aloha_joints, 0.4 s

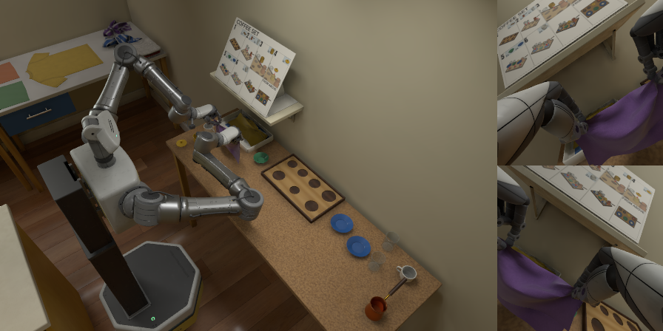R joints 66 38 -66 127 10 -98 89, 637 -28 175, 47 7 -88, 88 -1 47, 0, tips 17 40 135, 18 54 135, 7 48 68, -12 47 61. L joints 116 61 -112 125 -149 60 -65, 642 144 173, 46 -9 -88, -88 4 -47, 0, tips 17 -41 133, 19 -57 134, 7 -49 68, -11 -47 60. Torso joints 651. Base. Camera -72 -1060 1360, 41 54 -74, 79 -61 -1
[2.020, 1.064, -1.958, 2.176, -2.602, 1.041, -1.131, 0.00, 0.017, -0.041, 0.133, 0.019, -0.057, 0.134, 0.007, -0.049, 0.068, -0.011, -0.047, 0.060, 1.144, 0.669, -1.160, 2.218, 0.182, -1.703, 1.557, 0.00, 0.017, 0.040, 0.135, 0.018, 0.054, 0.135, 0.007, 0.048, 0.068, -0.012, 0.047, 0.061, 0.651, 0.000, 0.000, 0.000]

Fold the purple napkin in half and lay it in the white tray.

[2.009, 1.076, -1.962, 2.155, -2.624, 1.019, -1.139, 0.00, 0.018, -0.052, 0.129, 0.020, -0.047, 0.130, 0.007, -0.049, 0.068, -0.011, -0.046, 0.061, 1.154, 0.653, -1.157, 2.178, 0.187, -1.683, 1.549, 0.00, 0.019, 0.059, 0.129, 0.021, 0.038, 0.129, 0.007, 0.048, 0.068, -0.011, 0.046, 0.061, 0.651, 0.000, 0.000, 0.000]
